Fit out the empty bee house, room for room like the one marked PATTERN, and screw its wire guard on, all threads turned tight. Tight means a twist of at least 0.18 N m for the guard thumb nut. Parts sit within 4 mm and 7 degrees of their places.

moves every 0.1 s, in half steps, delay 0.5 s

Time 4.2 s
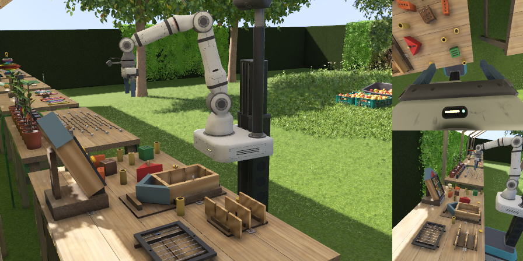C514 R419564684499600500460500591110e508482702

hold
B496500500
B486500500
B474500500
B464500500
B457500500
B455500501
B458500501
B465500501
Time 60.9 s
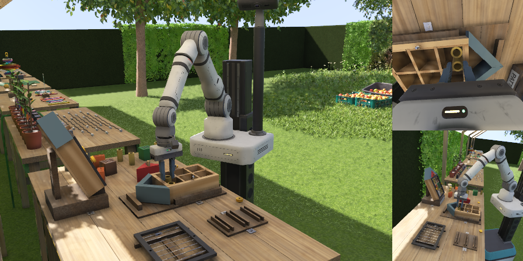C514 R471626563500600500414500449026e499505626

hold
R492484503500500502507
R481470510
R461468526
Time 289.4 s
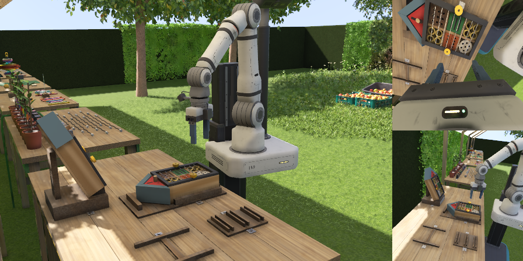C514 R502592570499600499557501582070e551480629

done
